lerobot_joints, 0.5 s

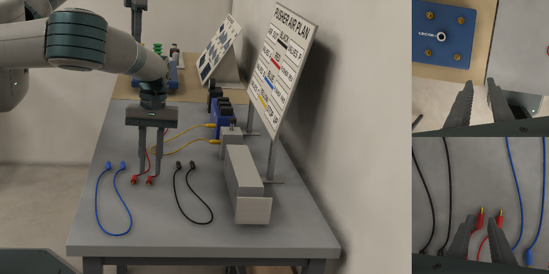R joints 112 46 -122 121 -87 75 -15, 511 -271 40, -1 -12 -99, -100 7 0, 28. L joints 138 74 -117 120 -70 101 -119, 437 437 227, 0 0 -100, 30 -96 0, 28. Torso joints 651. Base. Camera 519 -1403 604, 11 92 -38, 99 -8 7
{"right_j1.pos": 111.9, "right_j2.pos": 45.6, "right_j3.pos": -122.3, "right_j4.pos": 121.1, "right_j5.pos": -86.8, "right_j6.pos": 75.0, "right_j7.pos": -15.1, "right_grip.pos": 22, "left_j1.pos": 138.2, "left_j2.pos": 74.2, "left_j3.pos": -117.4, "left_j4.pos": 119.7, "left_j5.pos": -69.8, "left_j6.pos": 100.8, "left_j7.pos": -118.6, "left_grip.pos": 22, "t1.pos": 651.1, "forward.pos": 0.0, "left.pos": 0.0, "turn_left.pos": 0.0}

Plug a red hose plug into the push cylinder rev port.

{"right_j1.pos": 109.4, "right_j2.pos": 45.0, "right_j3.pos": -122.8, "right_j4.pos": 121.1, "right_j5.pos": -89.5, "right_j6.pos": 73.4, "right_j7.pos": -13.5, "right_grip.pos": 22, "left_j1.pos": 138.2, "left_j2.pos": 74.2, "left_j3.pos": -117.4, "left_j4.pos": 119.7, "left_j5.pos": -69.8, "left_j6.pos": 100.8, "left_j7.pos": -118.5, "left_grip.pos": 22, "t1.pos": 651.1, "forward.pos": 0.2, "left.pos": 0.0, "turn_left.pos": 0.0}
